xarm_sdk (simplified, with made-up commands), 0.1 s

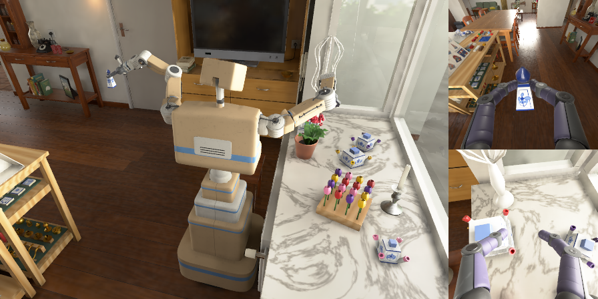R 604 -556 249, 62 -16 -77, -22 -97 2, 53, tips 0 -35 146, 0 34 146. L 318 825 432, -2 90 -43, 100 3 1, 16, tips 0 17 145, 0 -15 146. Base. Camera -1254 -414 1110, 79 24 -56, 28 -96 -2
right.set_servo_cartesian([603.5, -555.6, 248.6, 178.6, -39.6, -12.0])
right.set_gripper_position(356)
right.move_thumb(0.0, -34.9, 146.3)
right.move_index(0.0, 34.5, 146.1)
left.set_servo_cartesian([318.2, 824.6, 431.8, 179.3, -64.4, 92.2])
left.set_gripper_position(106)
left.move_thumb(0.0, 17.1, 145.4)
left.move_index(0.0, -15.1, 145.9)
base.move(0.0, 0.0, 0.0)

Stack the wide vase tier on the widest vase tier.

right.set_servo_cartesian([590.0, -597.6, 271.1, 177.8, -41.3, -16.7])
right.set_gripper_position(362)
right.move_thumb(0.0, -35.5, 145.8)
right.move_index(0.0, 34.8, 146.1)
left.set_servo_cartesian([318.0, 824.0, 432.5, 179.3, -64.4, 92.2])
left.set_gripper_position(5)
left.move_thumb(0.0, -4.0, 136.1)
left.move_index(0.0, 15.9, 128.9)
base.move(0.1, 0.0, 0.0)
